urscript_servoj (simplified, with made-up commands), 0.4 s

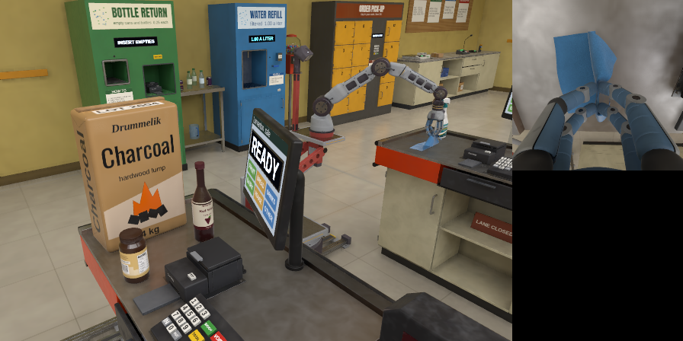R joints 56 47 71 0 62 31, 668 -569 960, -1 0 -100, 6 -100 0, 0, tips 18 -7 148, 18 8 148, -18 6 148, -18 -8 148. Torso joints 411. Base. Camera -1566 -1767 1628, 55 75 -37, 80 -59 -1
servoj([0.9720, 0.8210, 1.2345, -0.0061, 1.0888, 0.5393])
rq_move(255)
set_thumb([0.018, -0.007, 0.148])
set_index([0.018, 0.008, 0.148])
set_middle([-0.018, 0.006, 0.148])
set_ring([-0.018, -0.008, 0.148])
set_torso([0.411])
set_base([0.000, 0.000, 0.0000])

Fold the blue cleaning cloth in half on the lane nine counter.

servoj([0.9620, 0.8172, 1.2871, -0.0063, 1.0401, 0.5497])
set_thumb([0.018, 0.020, 0.132])
set_index([0.018, -0.029, 0.123])
set_middle([-0.018, -0.031, 0.122])
set_ring([-0.018, 0.028, 0.124])
